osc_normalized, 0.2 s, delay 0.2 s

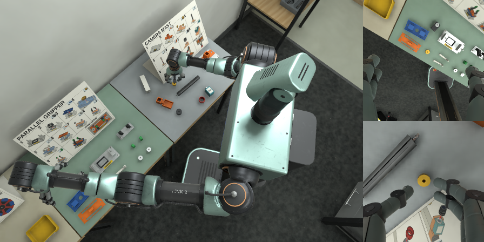R 412 -407 61, 0 0 -100, 95 32 0, 30, tips 0 -24 145, 12 23 147, -12 23 147. L 695 318 408, 0 0 -100, 0 -100 0, 126, tips 0 75 145, 12 -74 147, -12 -74 147. Base. Camera 241 320 1434, 5 -33 -94, -97 -23 3

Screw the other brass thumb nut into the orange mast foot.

[-0.002, 0.001, -0.082, 0.000, 0.000, 0.000, 0.52, 0.000, 0.000, 0.000, 0.000, 0.000, 0.000, 0.000, 0.000, 0.000, 0.000, 0.000, 0.000, 0.000, 0.000, 0.000, -1.00, 0.000, 0.000, 0.000, 0.000, 0.000, 0.000, 0.000, 0.000, 0.000, 0.000, 0.000, 0.000]
